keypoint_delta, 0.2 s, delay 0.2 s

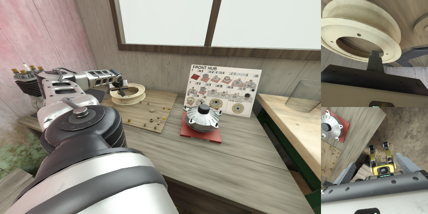R 246 -38 85, 0 100 0, 51 0 -86, 110. L -287 357 719, -16 77 61, -96 2 -28, 0. Base. Head 60 35. Camera 450, 0 57 82, 100 0 0

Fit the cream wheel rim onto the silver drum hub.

R500500500 L501485498468524455533508503 B500500500 E499500
